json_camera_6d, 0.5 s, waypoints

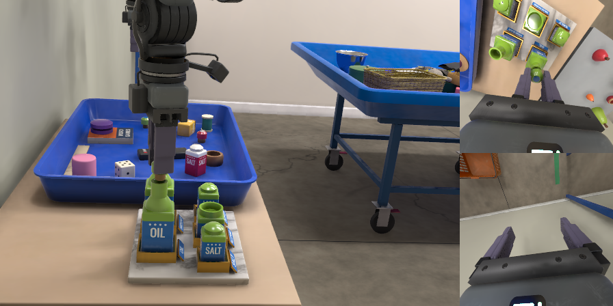R -327 -372 1802, -8 94 33, 10 34 -94, 94. L -102 12 768, -7 94 33, 35 34 -87, 25. Base. Camera 441, 8 -94 -33
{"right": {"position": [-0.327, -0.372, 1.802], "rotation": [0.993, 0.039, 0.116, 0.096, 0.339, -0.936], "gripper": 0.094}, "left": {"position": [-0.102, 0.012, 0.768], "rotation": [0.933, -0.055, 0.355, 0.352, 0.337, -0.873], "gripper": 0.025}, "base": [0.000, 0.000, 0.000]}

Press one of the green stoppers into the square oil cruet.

{"right": {"position": [-0.327, -0.372, 1.802], "rotation": [0.993, 0.039, 0.116, 0.096, 0.338, -0.936], "gripper": 0.094}, "left": {"position": [-0.103, 0.032, 0.778], "rotation": [0.933, -0.058, 0.356, 0.354, 0.336, -0.873], "gripper": 0.000}, "base": [0.000, 0.000, 0.000]}
